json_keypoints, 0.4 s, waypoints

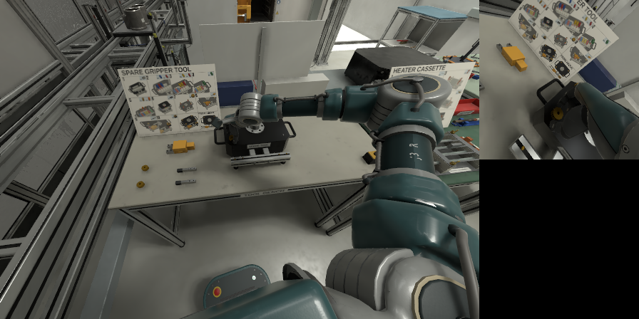R 589 -133 956, 0 2 -100, 98 19 1, 15, tips 14 26 124, 16 67 126, 7 45 70, -10 42 62, -22 41 56. Base. Head -17 52. Camera 126 -26 1421, 59 -18 -79, -29 -96 0
{"arm": {"points": [588.4, -135.3, 1076.2, 571.5, -136.6, 956.1, 606.2, -129.9, 956.3], "thumb": [14.3, 25.6, 124.3], "index": [15.6, 67.2, 125.7], "middle": [6.8, 44.5, 69.7], "ring": [-10.1, 42.1, 62.5], "little": [-21.8, 40.9, 56.3]}, "base": [0.0, 0.0, 0.000], "head": [-0.295, 0.908]}

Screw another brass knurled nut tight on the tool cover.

{"arm": {"points": [588.5, -134.7, 1076.3, 576.0, -135.7, 956.2, 602.0, -130.8, 956.4], "thumb": [-3.2, 32.6, 124.4], "index": [32.0, 60.6, 125.7], "middle": [6.8, 44.4, 68.9], "ring": [-10.2, 42.1, 62.6], "little": [-21.2, 41.0, 55.4]}, "base": [0.5, -0.2, 0.000]}
